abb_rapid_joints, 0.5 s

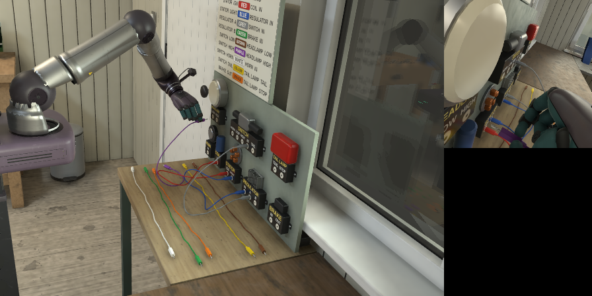R joints -4 62 38 78 96 -96 -17, 619 81 207, 33 -30 -89, -9 -95 29, 0, tips 18 35 107, 19 55 108, 6 45 63, -10 43 56, -22 42 51. Torso joints 755. Base. Camera -85 -1220 742, 49 78 -39, 86 -50 7
MoveAbsJ [-4.3,61.6,38.3,77.8,95.9,-95.9,-16.7], vmax, fine, tool0;
g_MoveTo 0.1;
Set_thumb [18.0,34.7,106.7];
Set_index [18.7,54.5,108.3];
Set_middle [6.3,45.1,62.9];
Set_ring [-10.0,43.0,56.0];
Set_little [-22.2,42.1,50.8];
Set_torso [755.2];
Set_base [0.0,0.0,0.0];

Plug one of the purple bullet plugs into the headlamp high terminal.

MoveAbsJ [-4.4,62.6,37.7,75.6,94.9,-95.2,-18.1], vmax, fine, tool0;
g_MoveTo 0.0;
Set_thumb [19.0,39.7,103.7];
Set_index [19.7,49.5,105.3];
Set_middle [6.3,44.4,63.6];
Set_ring [-10.2,43.4,56.5];
Set_little [-21.7,41.9,51.4];
Set_base [0.1,0.0,0.0];
